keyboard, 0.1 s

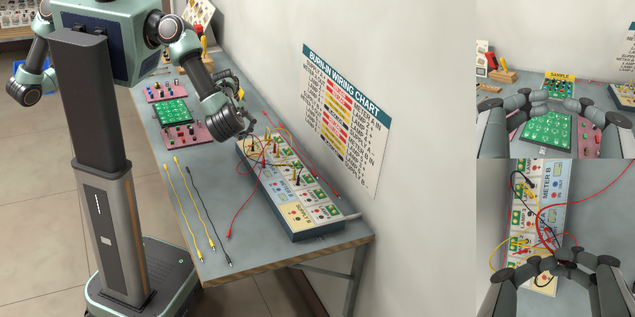R 30 1018 1544, 34 93 -14, -85 23 -48, 0, tips 0 -6 129, 12 7 130, -12 -2 128. L -390 874 1940, 82 33 46, 49 0 -87, 18, tips 0 18 130, 12 -17 130, -12 -17 130. Base. Camera 1197, 0 59 81, 100 0 0

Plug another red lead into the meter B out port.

R> d17 r2 s18 k2 q1 l6
